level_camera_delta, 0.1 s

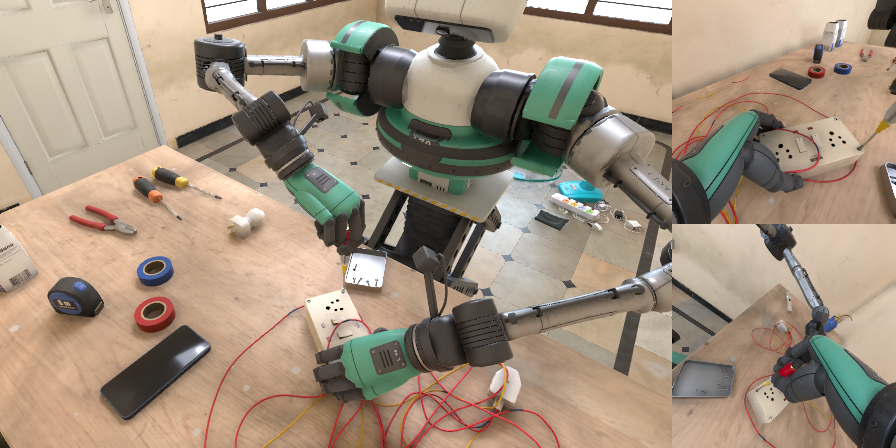R 17 413 466, 12 99 -5, 81 -13 -58, 0, tips 22 40 122, 25 57 126, 4 50 122, -10 41 57, -19 34 62. L 27 534 352, -23 83 52, 92 1 39, 70, tips 15 -4 125, 22 -88 126, 4 -89 125, -12 -90 121, -28 -85 109. Camera 562, 1 63 78, 100 -1 0

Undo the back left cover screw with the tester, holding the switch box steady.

R500501498501455499500t495521490i496483493m501494496r500500500l501500500 L500501500501500499485t502464495i499520499m500513499r500504500l501500501
